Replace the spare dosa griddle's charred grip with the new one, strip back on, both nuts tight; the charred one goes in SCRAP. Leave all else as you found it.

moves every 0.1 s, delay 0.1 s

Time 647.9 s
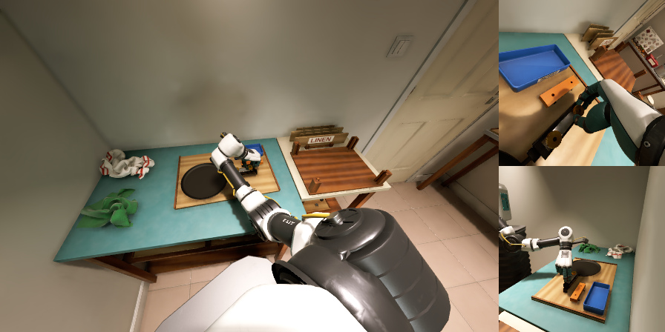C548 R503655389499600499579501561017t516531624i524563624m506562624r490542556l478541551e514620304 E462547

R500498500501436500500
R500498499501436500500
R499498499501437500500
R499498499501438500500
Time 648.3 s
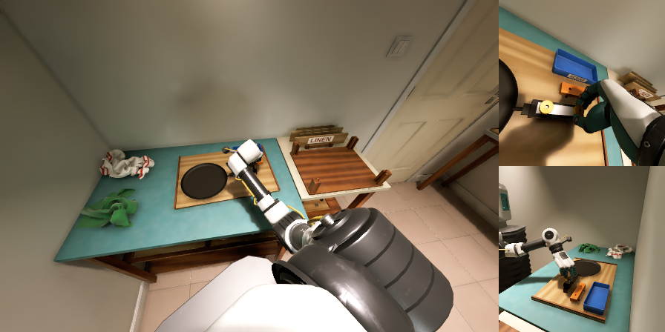C548 R503655390500600499499501600017t516531624i524563624m506562624r490542556l478541551e539626297 E462547

R498498499501439501500
R498498498501441501500
R498498498501444501500
R498498498500446501500
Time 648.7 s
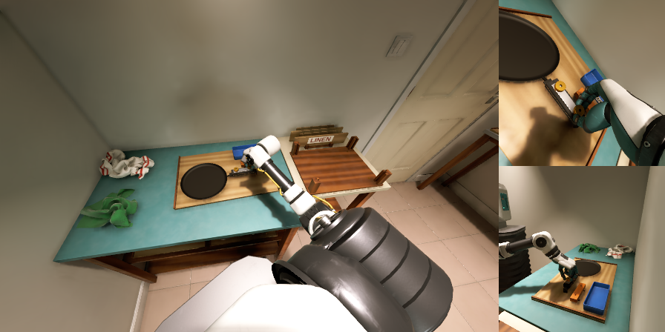C548 R502655389501600500437501577017t516531624i524564624m506563624r490542556l478541551e553621301 E462547

R498498498500447501500
R498498498500447501500
R498499498500447501500
R498498497500448501500
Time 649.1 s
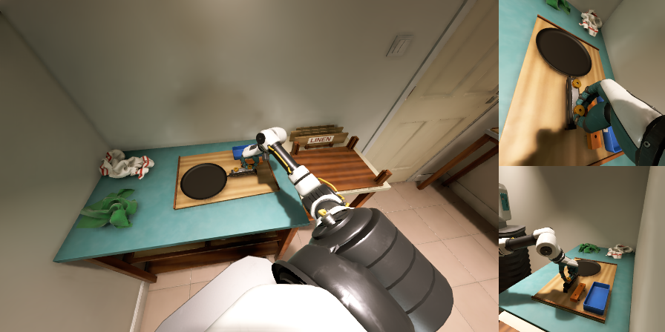C548 R502654389500600500401500511017t516531624i524564624m506563624r490542556l478541551e552610314 E462547

R498498497500455501500
R498498497500465500500t500509497i499497499m500497499
R498498497500478500500t500502500i500499500m500499500
Rt500499500i500502500m500502500
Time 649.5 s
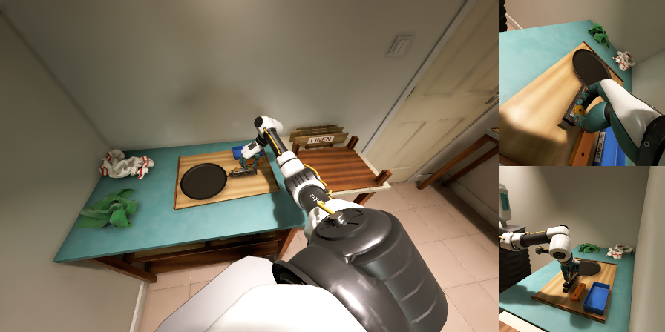C548 R502654389499600500407499463018t516530624i523563624m506563624r490542556l478541551e539604323 E462547

R499498497500500500500t500497500i500504500m500505500
R499498498500509499500t500497499i500505500m500505500
R500498498500520499500i500502500m500503500
R501498499500532499500
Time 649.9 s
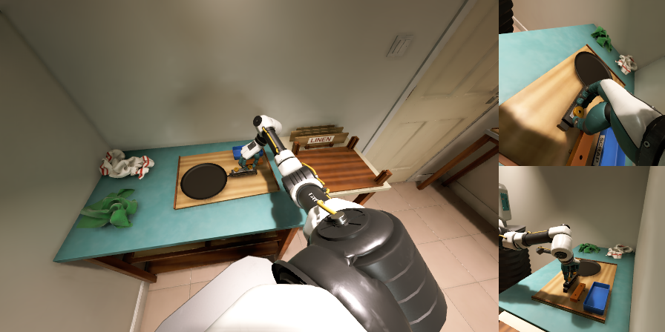C548 R502654389500600500406500467027t515526624i523567624m506567624r490542556l478541551e540604323 E462547

R501498498500543500500
R500497498501550500500t500499500r500499501l500499501
R500497498501552500500t500498501i500502501m500502501r500497503l500499504
R499497498500552501500r500499506l500499503
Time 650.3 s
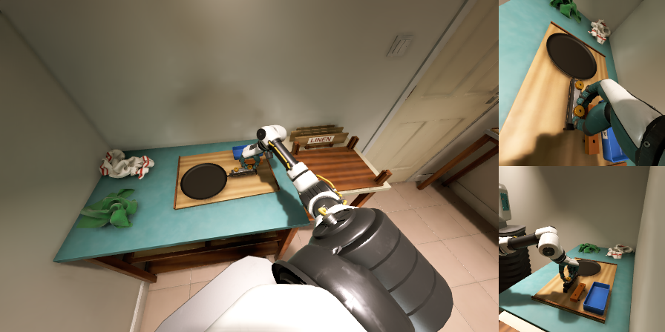C548 R502654389501600500405501531028t515525624i523568624m506568624r490541557l478540552e556612310 E462547

R499498499500552501500i500502501r500499505l501499506
R499499499500553501500i500501500m500501500l501499504
R499499499500555500500i500501500r500500502l501499504
R500499499500558499500r500500502
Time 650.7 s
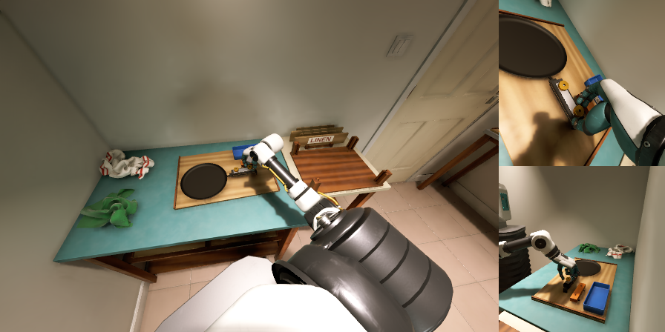C548 R502654389499600500447500585031t515524624i523570625m506570625r490540563l479539558e554621300 E462547

R499499500500561499500r500500502
R500499500500562499500r500500502l500500501
R499500499500563499500r500500502
R500499499499562499500
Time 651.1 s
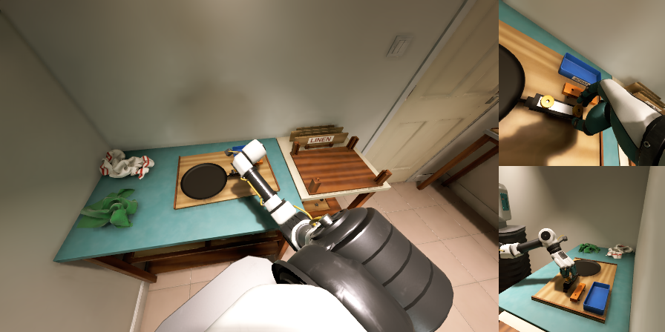C548 R503654389499600500514500599031t515524624i523570625m506570625r490540565l479539559e538627296 E462547

R499499499499563499500
R500498499499562499500
R499499498499562499500
R499499498499562499500
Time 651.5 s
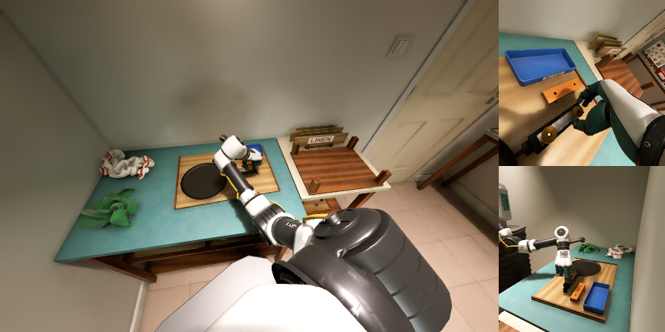C548 R503654389499600501587501549031t515524624i523570625m506570625r490540566l479539560e514620304 E462547

R499499498499559499500t500502499
R500498498499549499500t500507499i500497500m500498500r500500499l500500499
R501498498500535500500t500502500i500499500m501500500r500501500l501500500
R501498498500519500500t500507499i500497499m500497499r500501499l500500499
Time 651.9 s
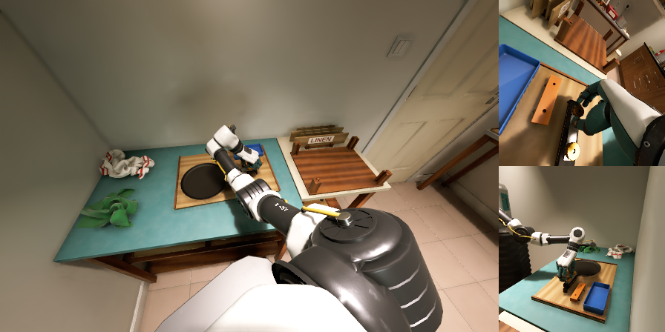C548 R503654389500600500600500490027t515527624i523569625m506569625r490540565l479539559e505608314 E462547

Rt501512497i499495499m500495499r500500497l501500497
Rt501515496i499493499m500493498r500500497
Rt501511497i500497499m500497499r500500497
Rt501512496i500497499m500498499r500500497l501500498
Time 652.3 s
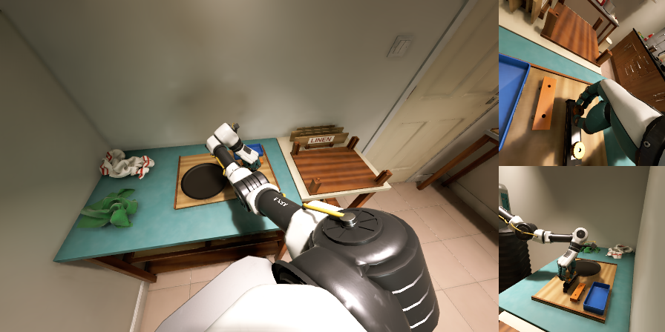C548 R503655389500600500598500479019t515530623i523564625m506564623r490540563l479539557e503603317 E462547

Rl500500498
Rt501514496i499494499m500496499r500500497l500500498
Rr500500497l500500498
Rl500501498
Rt502514496r499501498l500501498
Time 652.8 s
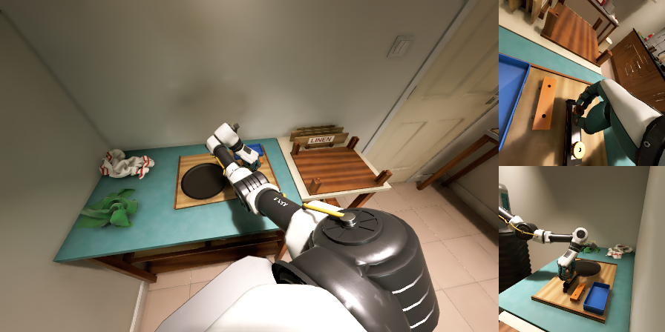C548 R503655389500600500598500479018t515530623i523564624m506563623r491540558l479540553e503603317 E462547

R502498498500499500500
R502498499500490500500t502515496l500501499
R502498499500477500500r500501499l500501499
R501498499501460500500
R501498499501447500500r500501499l500501499
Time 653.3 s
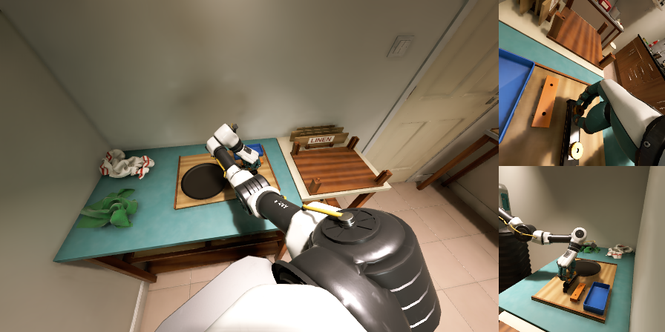C548 R503655389499600500600501497017t515531624i523563624m506563623r490541557l478541552e507611312 E462547

R501498499501440500500r500501499
R501498500501437499500
R501498500501436499500
R500498500501436499500
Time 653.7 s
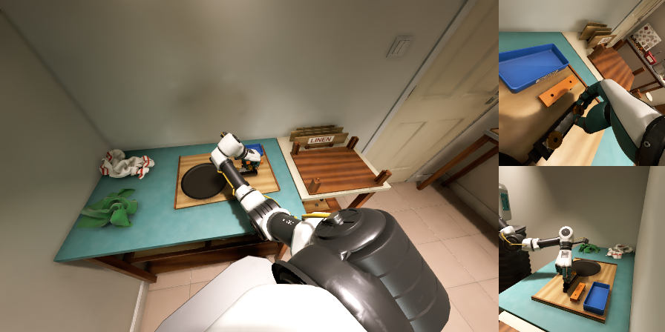C548 R503655389499600499581501559017t516531624i523564624m506563623r490542556l478542551e516621302 E462547

R500498499501436500500
R500498499501436500500
R499498499501437500500
R499498499501438500500
